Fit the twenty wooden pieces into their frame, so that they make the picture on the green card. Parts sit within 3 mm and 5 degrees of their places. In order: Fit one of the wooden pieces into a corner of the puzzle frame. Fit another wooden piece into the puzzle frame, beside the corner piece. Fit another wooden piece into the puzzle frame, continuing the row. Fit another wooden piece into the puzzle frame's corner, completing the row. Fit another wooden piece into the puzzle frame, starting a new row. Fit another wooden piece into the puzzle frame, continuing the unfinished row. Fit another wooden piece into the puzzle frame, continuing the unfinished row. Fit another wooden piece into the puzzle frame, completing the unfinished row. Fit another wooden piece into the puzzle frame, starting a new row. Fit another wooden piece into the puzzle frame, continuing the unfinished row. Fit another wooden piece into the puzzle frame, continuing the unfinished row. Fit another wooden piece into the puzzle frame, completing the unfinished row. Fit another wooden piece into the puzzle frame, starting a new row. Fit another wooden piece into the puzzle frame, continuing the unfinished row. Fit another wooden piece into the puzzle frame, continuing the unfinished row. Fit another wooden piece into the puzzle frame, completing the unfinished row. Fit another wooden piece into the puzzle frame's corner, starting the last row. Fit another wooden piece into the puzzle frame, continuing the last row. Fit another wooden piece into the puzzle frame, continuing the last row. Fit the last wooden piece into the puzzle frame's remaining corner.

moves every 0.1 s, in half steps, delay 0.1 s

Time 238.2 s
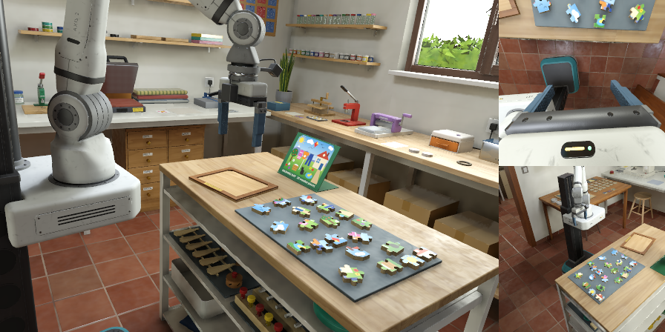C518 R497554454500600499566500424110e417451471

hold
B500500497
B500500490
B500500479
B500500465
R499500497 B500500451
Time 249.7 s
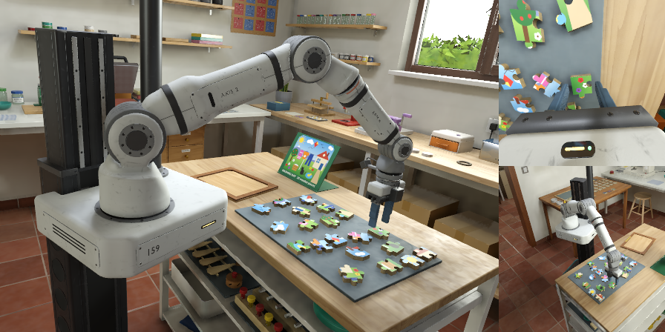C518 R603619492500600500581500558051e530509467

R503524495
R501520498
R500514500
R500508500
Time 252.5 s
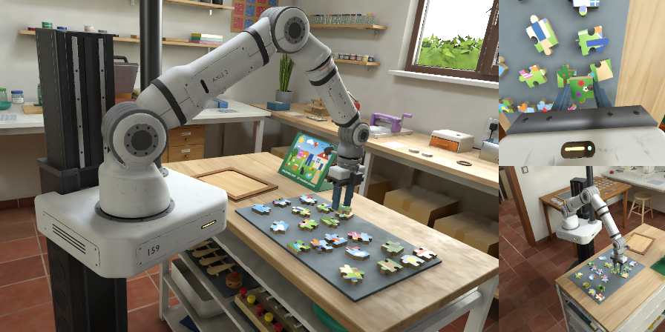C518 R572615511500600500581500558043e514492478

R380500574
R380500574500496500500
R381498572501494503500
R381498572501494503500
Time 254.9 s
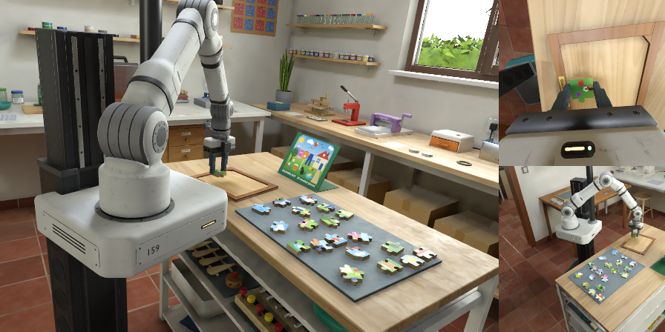C518 R480617574500600500571500571043e464490513

R500506500
hold
R500504500
R500504500
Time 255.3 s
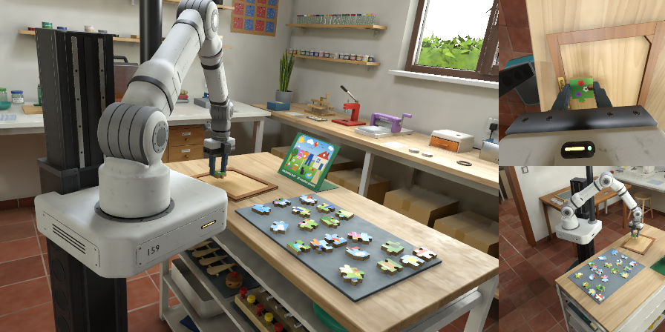C518 R480618574500600500571500571043e464491514

hold
hold
hold
R500494500
R500488500
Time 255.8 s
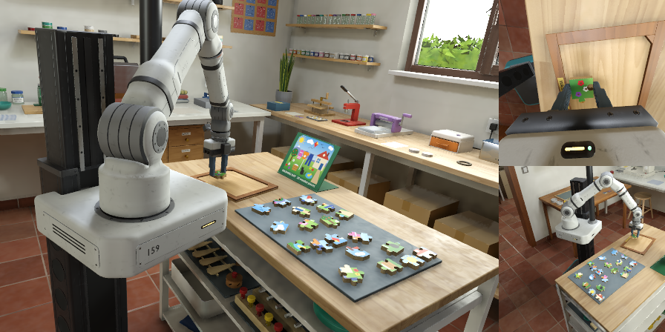C518 R480619574500600500571500571043e464491514

R501486498
R501488498
R501498498
R500506500
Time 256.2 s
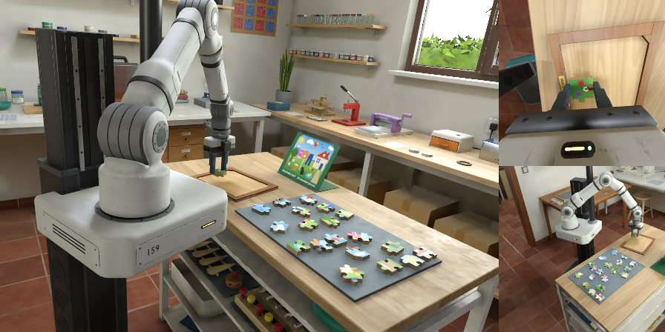C518 R480616574500600500571500571043e464489513

R500508500
R500506500
R500504500
R500504500
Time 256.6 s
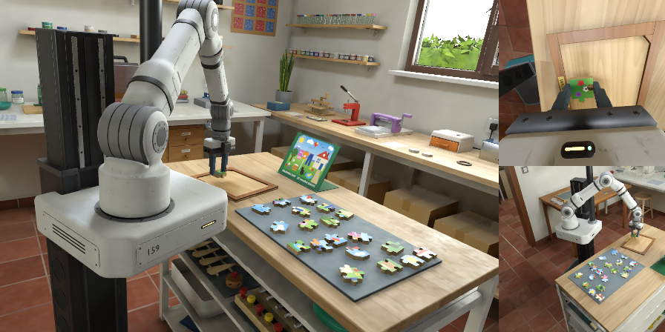C518 R480618574500600500571500571043e464490513

R500504500
R501504498
R501504498
hold
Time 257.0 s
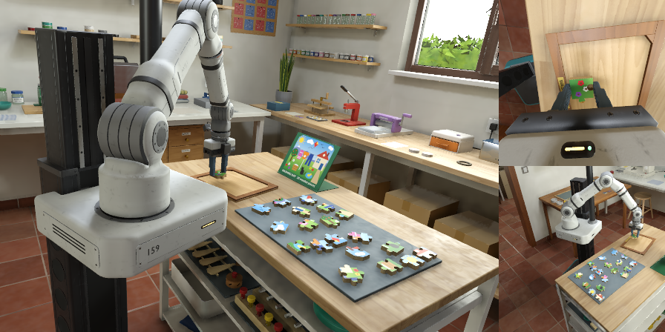C518 R480619574500600500571500571043e464491514

hold
hold
R500492500
R500486500
R498484499
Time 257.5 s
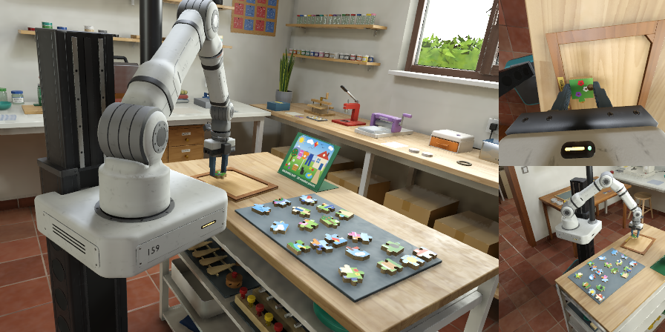C518 R480618574500600500571500571043e464490513

R498490499
R500498500
R500506500
R500508500
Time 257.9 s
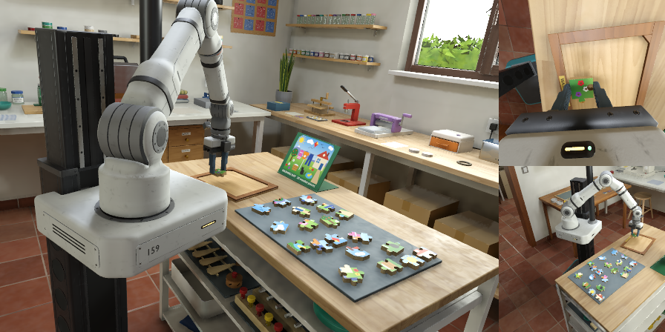C518 R480617573500600500571500571043e464490513

R500506500
R500504500
R501504498
R500504500
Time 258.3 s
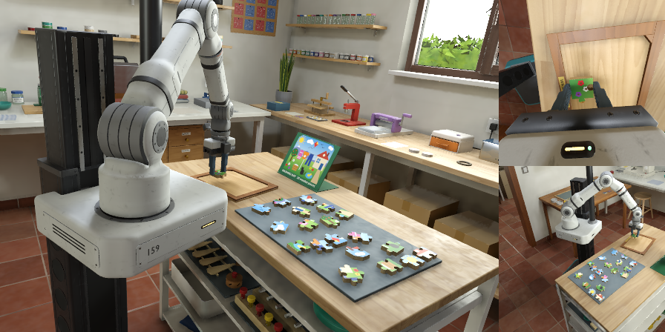C518 R480618573500600500571500571043e464490513

R500504500
R500504500
hold
hold
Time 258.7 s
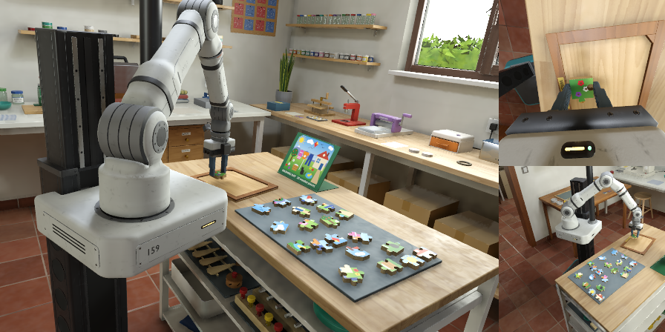C518 R480619573500600500571500571043e464491514

hold
R500492500
R500486500
R503484499
R504490497
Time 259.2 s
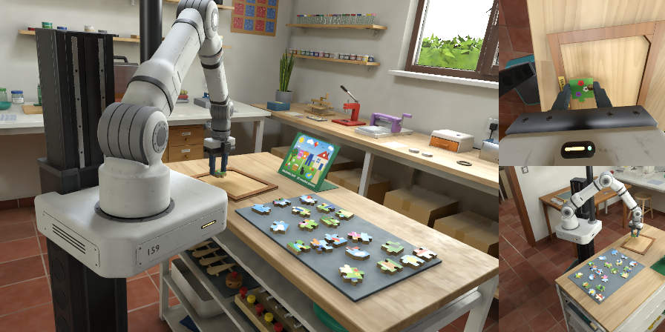C518 R480617573500600500571500571043e464490513

R503498499
R500506500
R500508500
R500506500
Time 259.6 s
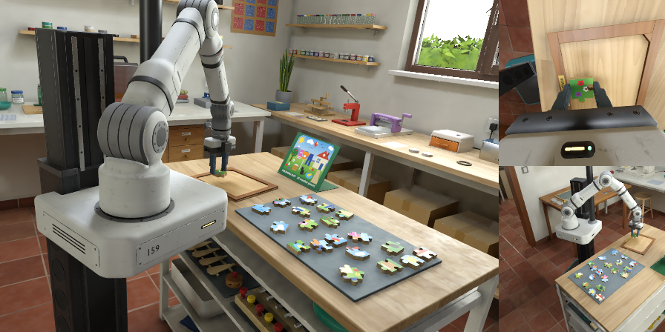C518 R481617573500600500571500571043e464490513

R500504500
R500504500
R500506500
hold
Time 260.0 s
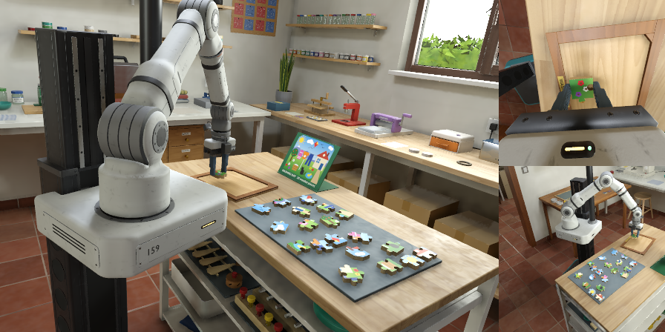C518 R481619573500600500571500571043e464491513

R500502500
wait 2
R501494498
R501488498
R501484498
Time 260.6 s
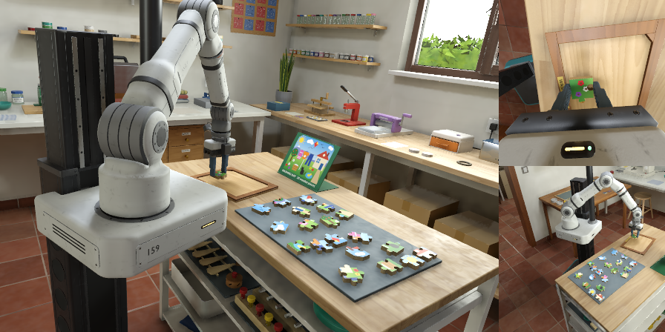C518 R481618573500600500571500571043e464490513

R501488498
R501498498
R500506500
R500508500
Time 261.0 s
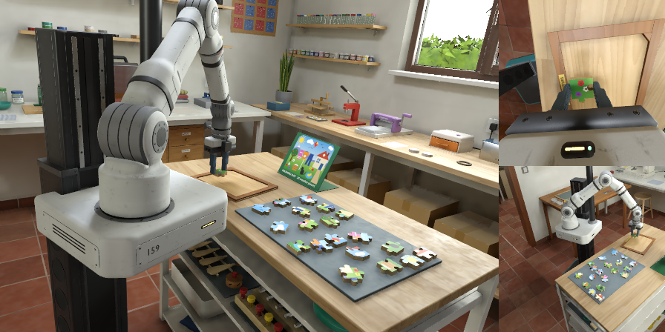C518 R481617573500600500571500571043e464490513

R500506500
R500504500
R500504500
R500504500
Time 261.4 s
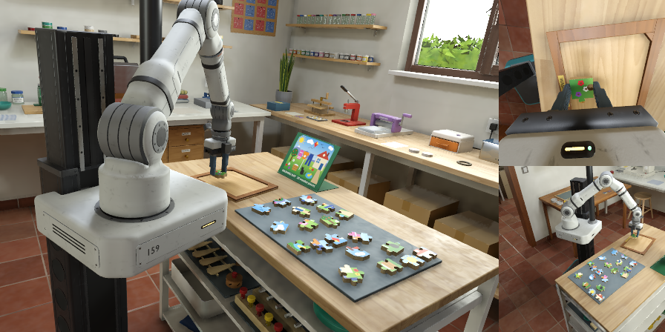C518 R481618573500600500571500571043e464490513

R500506500
hold
hold
hold
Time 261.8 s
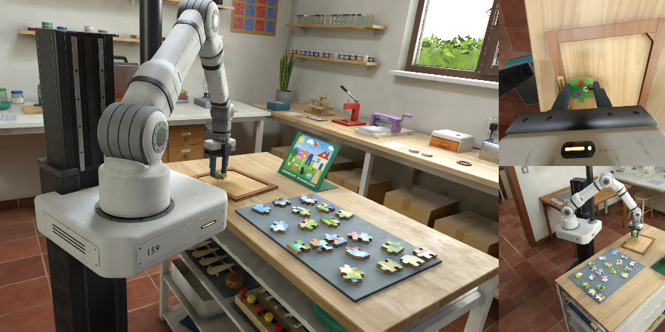C518 R481619573500600500571500571043e464491514

R500492500
R501486498
R501484498
R502490496
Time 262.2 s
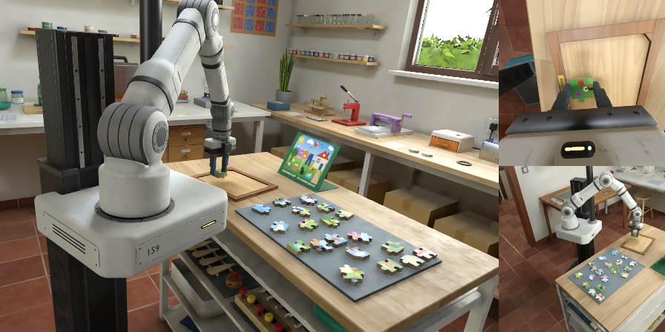C518 R481617573500600500571500571043e464489513

R501498498
R501506498
R500508500
R500506500
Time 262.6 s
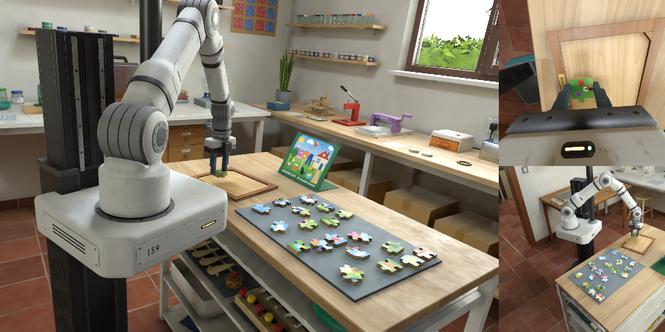C518 R481618573500600500571500571043e464490513

R500504500
R501504498
R500506500
hold
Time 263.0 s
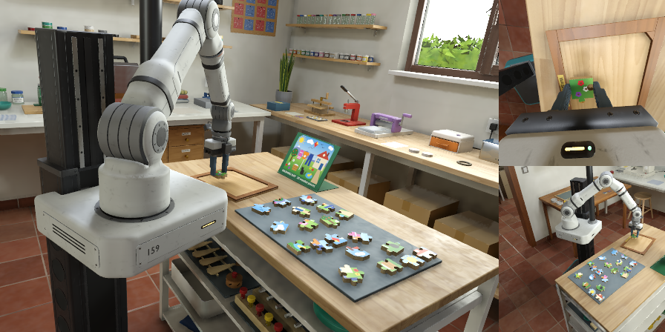C518 R481619573500600500571500571043e464490513

R500502500
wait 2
R500494500
R500488500
R499486502
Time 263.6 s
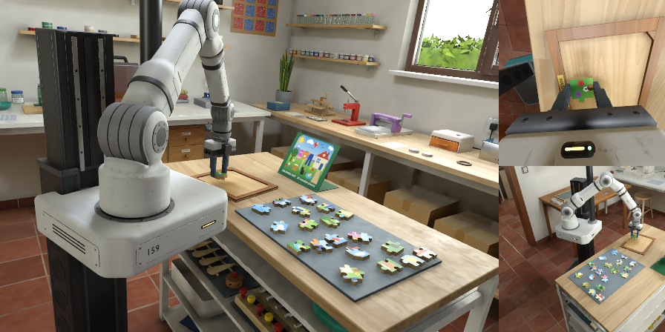C518 R481619573500600500571500571043e464490513

R499488502
R499496502
R500504500
R500508500
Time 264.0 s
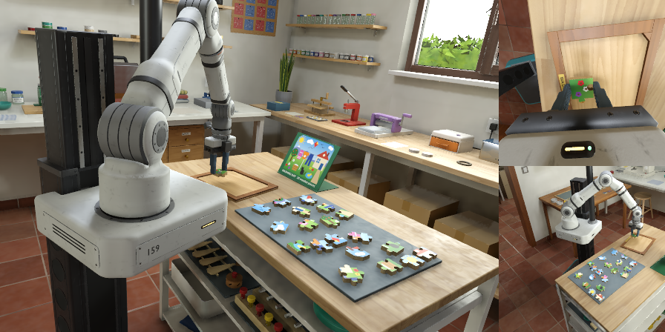C518 R481617573500600500571500570043e464489513

R500506500
R500506500
hold
R500506500
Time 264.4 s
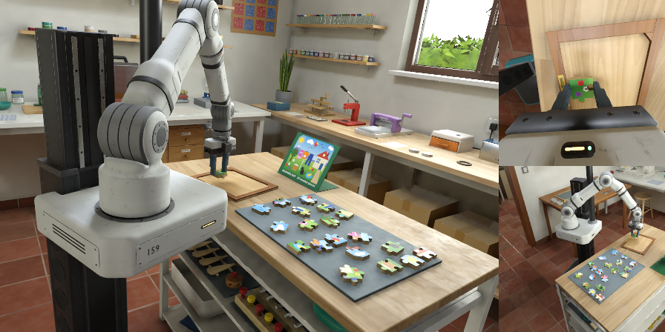C518 R481618573500600500571500571043e464490513

R500504500
hold
R500500500
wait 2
R500494500
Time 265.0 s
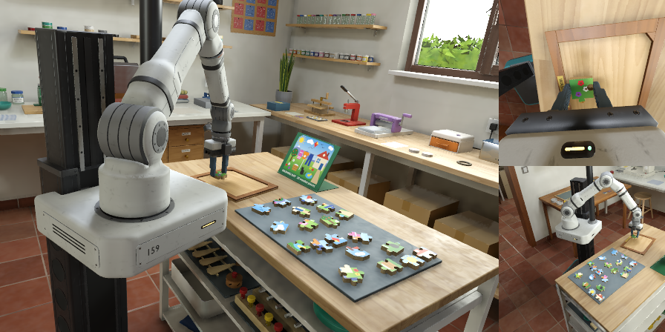C518 R481619573500600500571500571043e464491513

R500486500
R497484501
R495490502
R495498502
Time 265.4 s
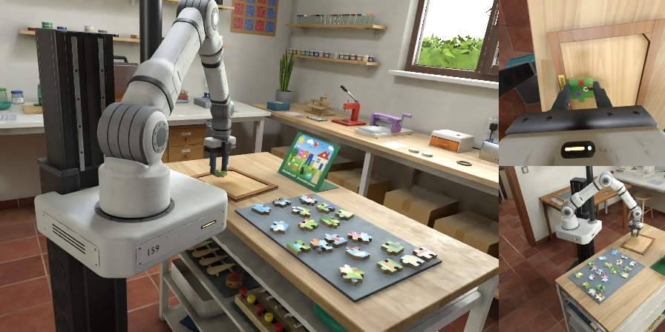C518 R480617573500600500571500570043e464489513

R497504501
R500508500
R500508500
hold
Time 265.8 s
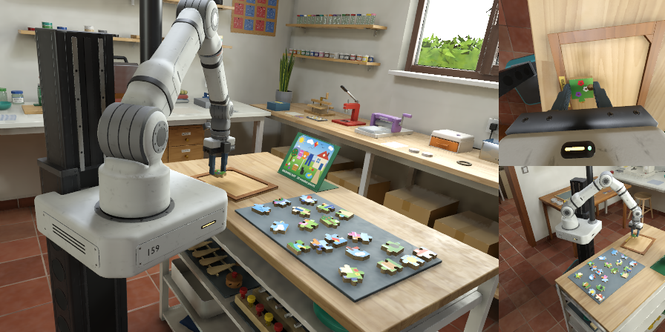C518 R480618573500600500571500570043e464490513

R500504500
R500504500
R500506500
hold
